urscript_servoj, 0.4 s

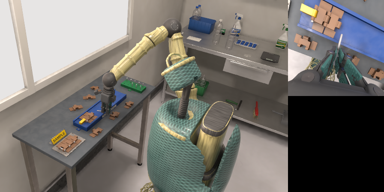R joints 153 19 46 126 133 51 62, 534 -2 84, 10 1 -99, 13 -99 0, 8. Torso joints 473. Base. Camera -268 1087 1100, 38 -75 -55, -86 -50 9
servoj([2.6645, 0.3255, 0.7987, 2.1979, 2.3203, 0.8912, 1.0808])
rq_move(237)
set_torso([0.473])
set_base([0.000, 0.000, 0.0000])

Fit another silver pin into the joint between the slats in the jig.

servoj([2.7401, 0.1315, 0.7772, 2.2512, 2.2087, 0.6682, 1.3766])
rq_move(255)
set_base([0.000, 0.000, 0.0004])
